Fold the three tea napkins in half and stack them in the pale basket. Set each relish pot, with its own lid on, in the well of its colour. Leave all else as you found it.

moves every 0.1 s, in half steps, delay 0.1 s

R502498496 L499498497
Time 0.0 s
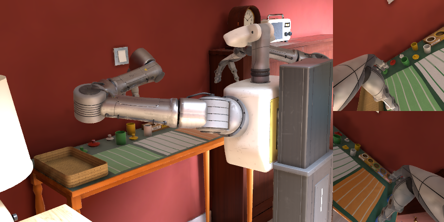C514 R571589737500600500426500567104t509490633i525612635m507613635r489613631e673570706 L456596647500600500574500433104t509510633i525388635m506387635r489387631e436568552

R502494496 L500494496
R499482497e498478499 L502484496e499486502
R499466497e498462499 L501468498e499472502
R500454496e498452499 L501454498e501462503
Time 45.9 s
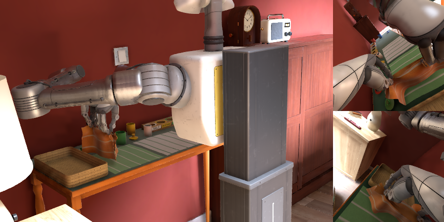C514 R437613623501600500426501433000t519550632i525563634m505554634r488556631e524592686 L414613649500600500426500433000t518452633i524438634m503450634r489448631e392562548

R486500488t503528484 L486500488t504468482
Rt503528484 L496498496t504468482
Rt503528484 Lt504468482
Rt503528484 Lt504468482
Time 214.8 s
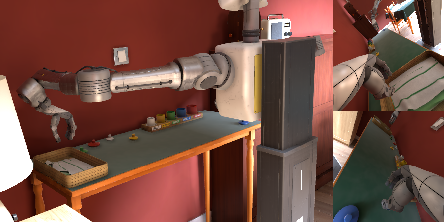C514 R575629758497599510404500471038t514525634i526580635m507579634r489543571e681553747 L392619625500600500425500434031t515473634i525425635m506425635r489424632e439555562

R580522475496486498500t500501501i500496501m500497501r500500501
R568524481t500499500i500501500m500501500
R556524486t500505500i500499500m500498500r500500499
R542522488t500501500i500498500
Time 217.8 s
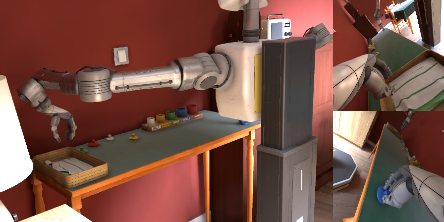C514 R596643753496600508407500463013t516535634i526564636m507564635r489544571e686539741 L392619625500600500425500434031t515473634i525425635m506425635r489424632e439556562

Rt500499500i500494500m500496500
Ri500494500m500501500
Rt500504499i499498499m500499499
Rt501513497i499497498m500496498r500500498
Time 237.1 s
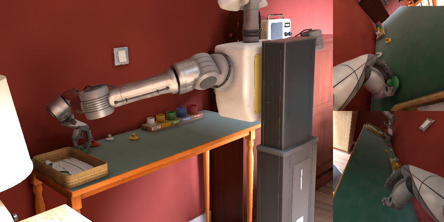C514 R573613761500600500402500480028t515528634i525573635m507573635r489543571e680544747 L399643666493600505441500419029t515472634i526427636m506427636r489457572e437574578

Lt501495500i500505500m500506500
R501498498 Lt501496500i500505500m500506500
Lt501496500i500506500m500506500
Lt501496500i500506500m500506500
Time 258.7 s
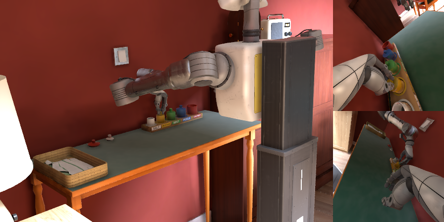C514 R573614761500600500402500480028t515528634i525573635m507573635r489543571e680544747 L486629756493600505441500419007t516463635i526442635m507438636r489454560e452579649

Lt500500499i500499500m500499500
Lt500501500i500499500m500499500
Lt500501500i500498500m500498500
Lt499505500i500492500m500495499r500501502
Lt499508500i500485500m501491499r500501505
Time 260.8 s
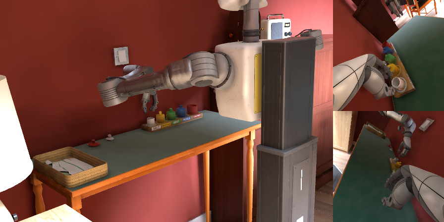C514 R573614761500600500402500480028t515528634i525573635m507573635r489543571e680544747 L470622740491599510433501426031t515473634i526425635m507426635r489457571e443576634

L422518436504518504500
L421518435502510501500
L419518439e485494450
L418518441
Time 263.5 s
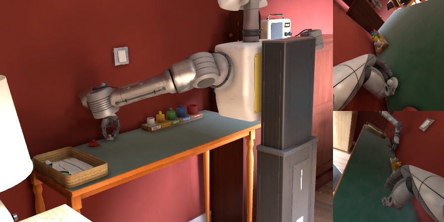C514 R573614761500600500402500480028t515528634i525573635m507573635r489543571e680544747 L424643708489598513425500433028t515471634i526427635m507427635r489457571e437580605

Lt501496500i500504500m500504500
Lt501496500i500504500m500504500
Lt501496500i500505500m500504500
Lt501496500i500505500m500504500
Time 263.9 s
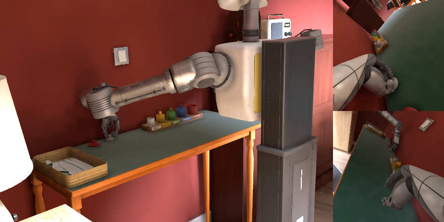C514 R573614761500600500402500480028t515528634i525573635m507573635r489543571e680544747 L424643708489598513425500433017t516465634i526432635m507432635r489457571e437580605

Lt501496500i500505500m500504500
Lt501496500i500505500m500505500
Lt500501500i500505500m499500500
Lt500497499i499501499m500502499
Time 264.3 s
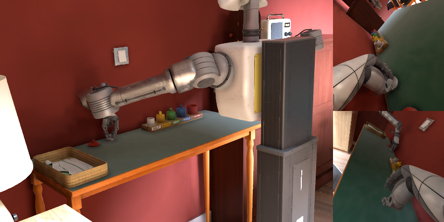C514 R573614761500600500402500480028t515528634i525573635m507573635r489543571e680544747 L424643708489598513425500433010t516462635i526438636m507436636r489457571e437580605

Lt501488496i499504498m499505497r500500498
Lt502481493i498506497m500508496r500500497
Lt501485495i499506498m500507497r500500497
Lt501487496r500500497
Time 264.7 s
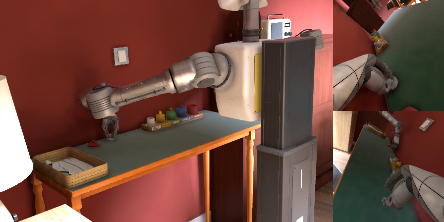C514 R573614761500600500402500480028t515528634i525573635m507573635r489543571e680544747 L424643708489598513425500433007t517461634i526439635m507436635r489457569e437580605

Lt501488496r500500497
Lt501488496m499507497r500500497
Lt501488496r500499497
L501496498t501488496r500499497
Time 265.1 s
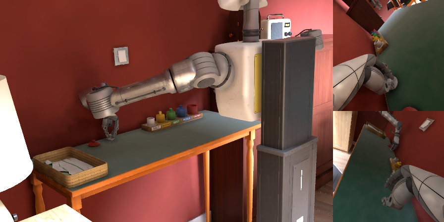C514 R573614761500600500402500480028t515528634i525573635m507573635r489543571e680544747 L424643708489598513425500433007t517461634i526439635m507436635r489457565e437580605

L502486496t501488496r500499497
L504472497t500488496
L507462499t500488496r500499498
L513460502t500488496
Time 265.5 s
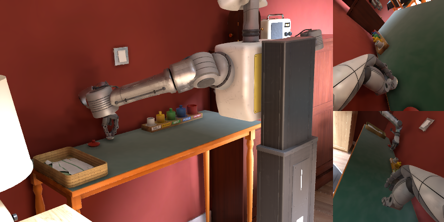C514 R573614761500600500402500480028t515528634i525573635m507573635r489543571e680544747 L425640708488598513425500433007t517461634i526439635m506436635r489455562e436579605

L526460511t500488496r500499499
L542462523t500488496r500499499
L554466534t500488496
L562470540t500488496
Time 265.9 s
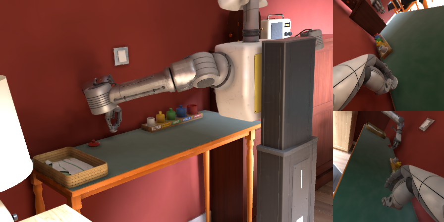C514 R573613761500600500402500480028t515528634i525573635m507573635r489543571e680544747 L430632711488598513426500433007t517461634i526439635m506436635r489454560e436575605

L564476541t500488496
L564478541t500488496e504494540
L559482539t500488496
L557484538t500488496
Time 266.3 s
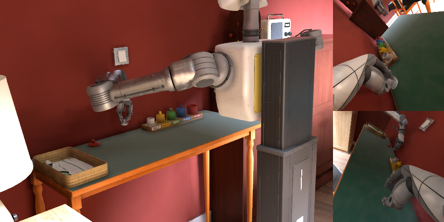C514 R573614761500600500402500480028t515528634i525573635m507573635r489543571e680544747 L443627720488599513426500433007t517461634i526439635m506436635r489454560e436574612

L555488537t499488496
L554488539t499488496
L556488540t499488496
L556490540t499488496
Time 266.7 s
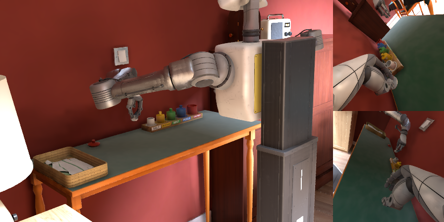C514 R573614761500600500402500480028t515528634i525573635m507573635r489543571e680544747 L455625729488599513426500433007t517461634i526439635m506436635r489454560e438574620

L555494541t499488496
L554498539t499488496
L546502532t499488496e517502542
L536504527t499488496
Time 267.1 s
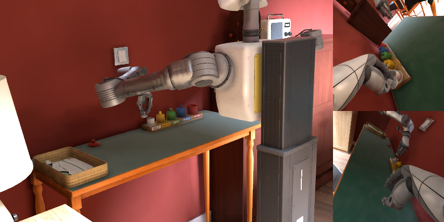C514 R573614761500600500402500480028t515528634i525573635m507573635r489543571e680544747 L467624738489599512425500433007t517461634i526439635m506436635r489454560e441576630

L528506521t499488496
L521504513t499488496
L511500505t499488496
Lt499488496
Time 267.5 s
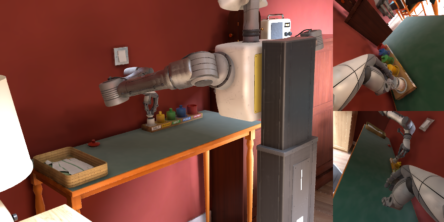C514 R573614761500600500402500480028t515528634i525573635m507573635r489543571e680544747 L473625744488599513425500433007t517461634i526439635m506436635r489454560e444576636

Lt498488496
Lt498488496
Lt498488496
L499502497t498488496
L499504497t498488496
L500506496t498488496
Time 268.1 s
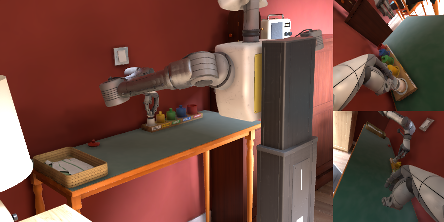C514 R573614761500600500402500480028t515528634i525573635m507573635r489543571e680544747 L473625744489598513425500433007t517461634i526439635m506436635r489454560e444577636

L500504496t498488496
L500504496t498488496
L499506497t498488496
L501506498t498488496
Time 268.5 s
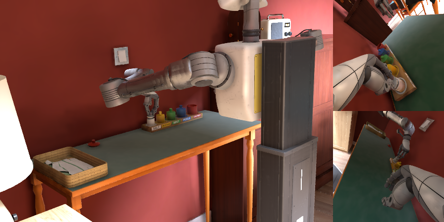C514 R573614761500600500402500480028t515528634i525573635m507573635r489543571e680544747 L473627744489598513425500433007t517461634i526439635m506436635r489454560e444577636

L501504498t498488496
L499504497t498488496
L499504497t497488496
L499504497t497488496
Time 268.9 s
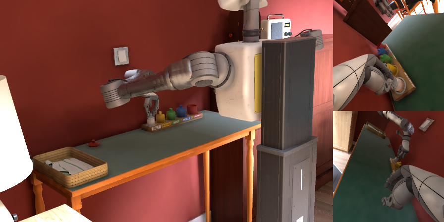C514 R573614761500600500402500480028t515528634i525573635m507573635r489543571e680544747 L473628744489599513425500433007t517461634i526439635m506436635r489454560e445578636

L502504496t497488496
L502506496t497488496
L499504497t497488496
L499498497t497487496m500507497
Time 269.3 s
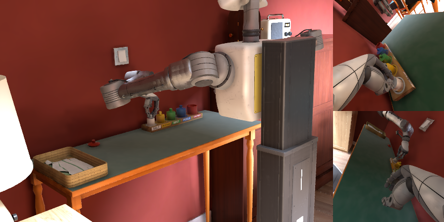C514 R573614761500600500402500480028t515528634i525573635m507573635r489543571e680544747 L474629744489598513425500433006t517461634i526440635m506436635r489454560e445579636

Lt497485495i498506498m500508497
Lt497485495
Lt497485495
Lt497485495
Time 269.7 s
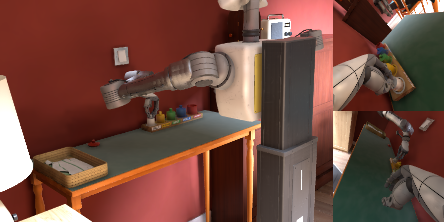C514 R573614761500600500402500480028t515528634i525573635m507573635r489543571e680544747 L473629744489599513425500433006t517461634i525439635m507437635r489454560e445579636

Lt497485495
Lt497486495
Lt498493498i499503499m500504498
Lt500501500i500499500m500500501
Lm500499500
Li500499500
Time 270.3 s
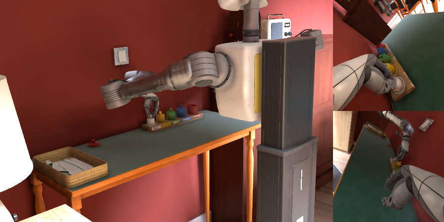C514 R573614761500600500402500480028t515528634i525573635m507573635r489543571e680544747 L473629744489598513425500433008t517462634i525439635m507436635r489454560e445579636

Lt500500499i500499500m500499499
Lt500501500i500498500m500498500
Lt499505500i500493500m500495500r500501501
Lt498509500i500489500m500491500r500502505
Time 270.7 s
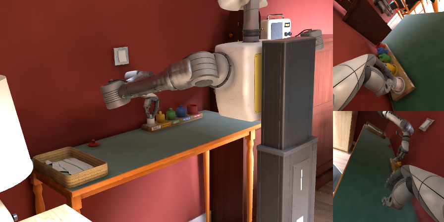C514 R573614761500600500402500480028t515528634i525573635m507573635r489543571e680544747 L473629744489598513425500433011t516463634i525437635m507434635r489454560e445579636

Li500491500m500493500r500501507
Lm500497500r500500507
Li500499500r500501506
hold
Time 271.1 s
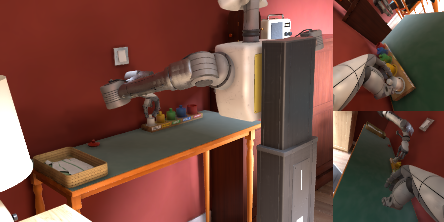C514 R573614761500600500402500480028t515528634i525573635m507573635r489543571e680544747 L473629744489598513425500433029t515471634i525427635m507426635r489455567e445579636

Lr500501503
hold
hold
L499482497
L496464494
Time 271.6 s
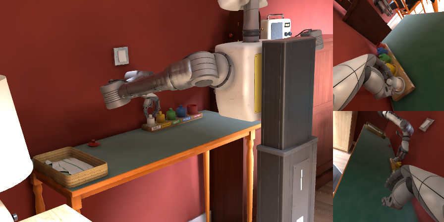C514 R573614761500600500402500480028t515528634i525573635m507573635r489543571e680544747 L473629744489598513425500433029t515472634i525427635m507427635r489456571e445579636

L485458477
L472464457t500501500i500499500m500499500
L452480444
L436498441499500497500
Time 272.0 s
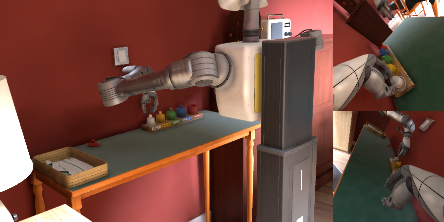C514 R573614761500600500402500480028t515528634i525573635m507573635r489543571e680544747 L470622740488598513425500433029t515472634i525426635m507426635r489456571e442575632

L427508441497502496500
L426514442
L425516444496500498500
L423520443t500501500m500499500
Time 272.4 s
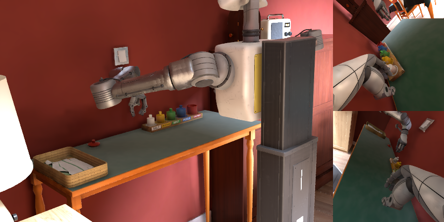C514 R573614761500600500402500480028t515528634i525573635m507573635r489543571e680544747 L456623727490599513425501434031t515473634i525426635m507426635r489456571e438574619

L422518442e490494462
L424516442498500499500
L424512442
L423512439
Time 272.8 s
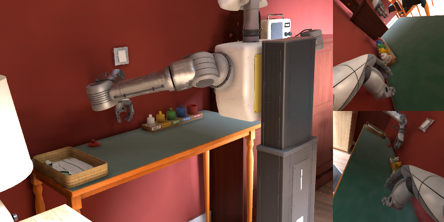C514 R573613761500600500402500480028t515528634i525573635m507573635r489543571e680544747 L440627715491599511425501434032t515474634i525426635m507425635r489456571e436574609

L423512439
L425512440
L427514441
L431516445e499496484
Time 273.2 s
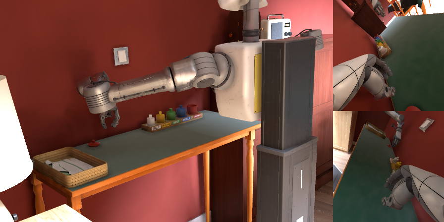C514 R573614761500600500402500480028t515528634i525573635m507573635r489543571e680544747 L423630703491599511425501434032t515474634i525426635m507425635r489456571e435574601

L441520452
L454520463
L468522475
L479520485
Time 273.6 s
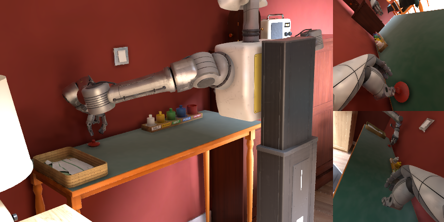C514 R573613761500600500402500480028t515528634i525573635m507573635r489543571e680544747 L410635693491599511425501434032t515474634i525426635m507425635r489456571e435574597

L491512491
hold
hold
hold
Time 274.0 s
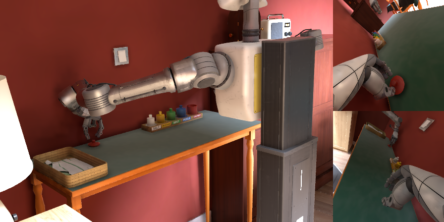C514 R573613761500600500402500480028t515528634i525573635m507573635r489543571e680544747 L407638691491599511425500434032t515474634i525426635m507425635r489456571e435575597

hold
hold
hold
L502498501
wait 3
L502508496
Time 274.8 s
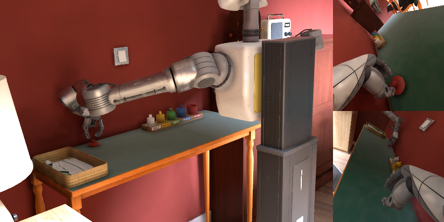C514 R573614761500600500402500480028t515528634i525573635m507573635r489543571e680544747 L407638691491599511425500434032t515474634i525426635m507425635r489456571e435575598

L502520496
L502526496
L502522496
L502512496499498502500
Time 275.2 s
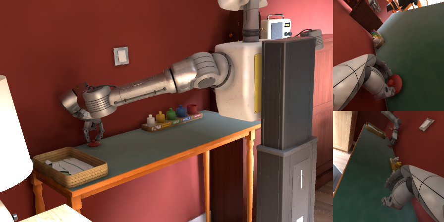C514 R573613761500600500402500480028t515528634i525573635m507573635r489543571e680544747 L408642691491599511425500434032t515474634i525426635m507425635r489456571e436577598

hold
L503498499500500500500
Lt500499500i500501500m500502500
Lt501496500i500504500m500505500
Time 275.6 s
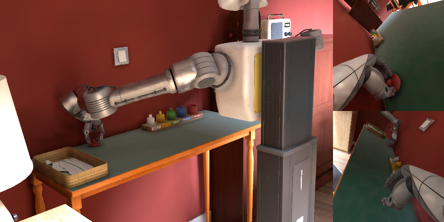C514 R573613761500600500402500480028t515528634i525573635m507573635r489543571e680544747 L408643690491599510425500433032t515474634i525426635m507425635r489456571e436578598

Lm500505500
Lt501496500i500504500m500505500
Lt500497500i500504500m500505500
Lt500497501i500504501m500505500
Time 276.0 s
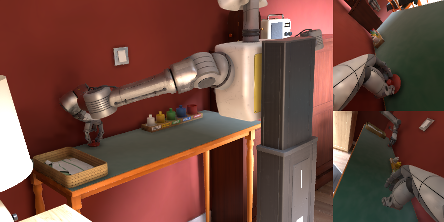C514 R573613761500600500402500480028t515528634i525573635m507573635r489543571e680544747 L408643691491599510425500433022t515469634i525430635m507431635r489456571e436578598

Lt500497501i500504501m500505500
Lt501496500i500505500m500505500
Lt501494500i500507500m500505500
Lt501494500i500507500m500505500
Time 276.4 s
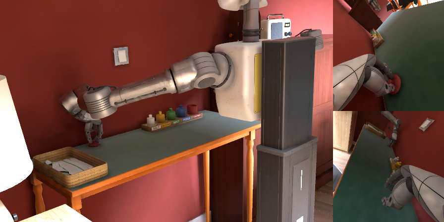C514 R573613761500600500402500480028t515528634i525573635m507573635r489543571e680544747 L408643691491599510425500433013t516465635i526436636m507437636r489456571e436578598

Lt500500499i500507500m500501500
Lt500497499i500503499m500502499
Lt501489497i499504498m500506497r500500499
Lt502481495i498506497m499509496r500500497
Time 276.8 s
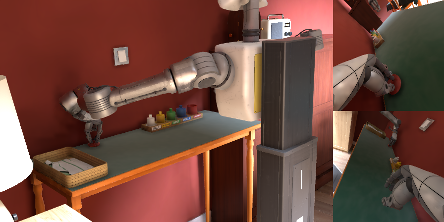C514 R573614761500600500402500480028t515528634i525573635m507573635r489543571e680544747 L408643691491599510425500433009t516465635i526441636m507438636r489456571e436578598

Lt502483495m499508496
Lt502484495r500500497
L501500498t501485495r500500497
Lt501485495r500500497
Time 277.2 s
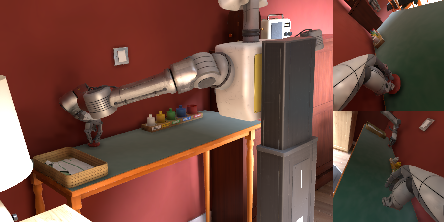C514 R573613761500600500402500480028t515528634i525573635m507573635r489543571e680544747 L408643690491599510425500433007t516463635i525441636m506439636r489456568e436578598

Lt501484494i499507497m500508496r500500497
L501496498t501485495r500499497
L503482499t501485495r500499497
L508466502t501485496i498506498r500499497
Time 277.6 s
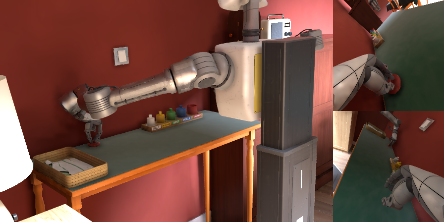C514 R573614761500600500402500480028t515528634i525573635m507573635r489543571e680544747 L408643690491599510425500433006t516463634i526441635m506439635r489456564e436578598

L517454506t501485495
L528450512t501484495r500499498e494474499
L545450527t501482494i498508497m500509496
L562454540t501481493i498509496m500510495r500498499
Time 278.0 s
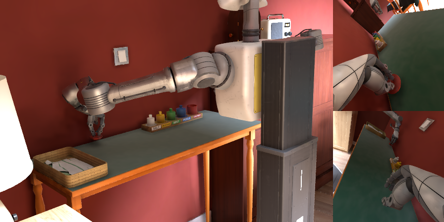C514 R573613761500600500402500480028t515528634i525573635m507573635r489543571e680544747 L412633693490599510425500433006t516462634i525441636m506439636r489455561e435574596

L575460551t501480493m499511495
L581464557t501480493
L581470557t501480493
L578474555t501480493e502494541
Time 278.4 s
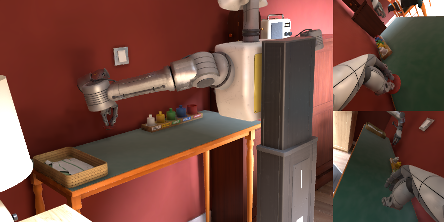C514 R573614761500600500402500480028t515528634i525573635m507573635r489543571e680544747 L428625705490599510425499433006t516462634i525441635m506439635r489453560e435572600

L574476553500498500500t501480493
L574476553t501480493
L574478553503496499500t501480493
L574480553503494499500t501480493
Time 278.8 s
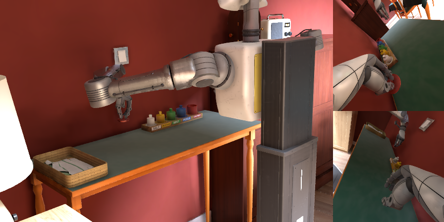C514 R573614761500600500402500480028t515528634i525573635m507573635r489543571e680544747 L444621717490599509426499432005t516462634i525441635m506439636r489453560e435570609

L576482554500494500500t500480493
L575486556500494500500t500480493
L572488557503494499500t500480493e516500562
L570492556503494499500t500480493
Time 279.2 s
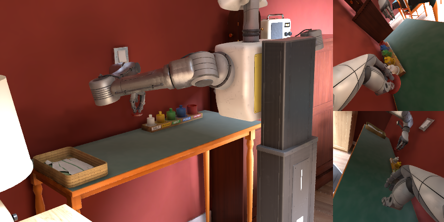C514 R573614761500600500402500480028t515528634i525573635m507573635r489543571e680544747 L460618729490599509430499429005t517462634i525441635m506439636r489453560e437571620

L570494556502494501500t500480493
L571498558502494501500t500480493
L569498559502494501500t500481493
L570498558500494500500t500481493
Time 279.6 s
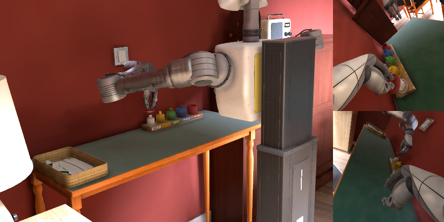C514 R573614761500600500402500480028t515528634i525573635m507573635r489543571e680544747 L475617742489599509433499426005t517462634i525441635m506439636r489453560e442572634

L571496558503494499500t499481493
L570498560503494499500t499480493m500511494
L569498559502494501500t499480493i498508497
L569498559502496501500t499481492
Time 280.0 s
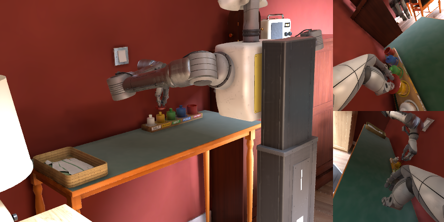C514 R573614761500600500402500480028t515528634i525573635m507573635r489543571e680544747 L489617756489599508436499423005t517462634i525441635m506439635r489453560e450573648

L569498559502496501500t499480493e553496567
L569498559502494501500t499481493e558492567
L569496559t499481493
L569498559503496499500t499481493
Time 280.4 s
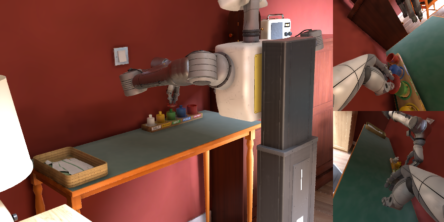C514 R573614761500600500402500480028t515528634i525573635m507573635r489543571e680544747 L504617770488599507439499421005t517462634i525441635m506439635r489453560e461572663

L569498559t498481493
L566498560502498501500t498481493
L567498563502498501500t498481493
L567504563t498481493
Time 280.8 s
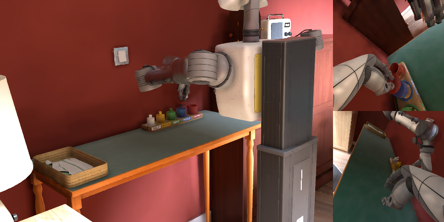C514 R573614761500600500402500480028t515528634i525573635m507573635r489543571e680544747 L519618783489599507441499420005t517462634i525441635m506439635r489453560e476571676

L556510553t498481493
L540516540t498481493e576482536
L522520522t498481493e550480525
L509520509t498481493e528486512
